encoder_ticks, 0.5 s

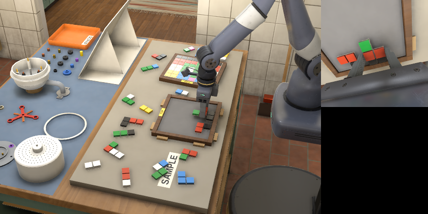R joints -25 36 99 0 45 -154, 425 174 67, -1 0 -100, 0 -100 0, 51. Torso joints 501. Base. Camera 261 1429 1035, 20 -77 -61, -97 -26 0
1759,2454,3177,2047,2564,292,51,501,0,0,2048

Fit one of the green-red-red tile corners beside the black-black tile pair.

1758,2463,3183,2049,2544,291,48,501,0,0,2048
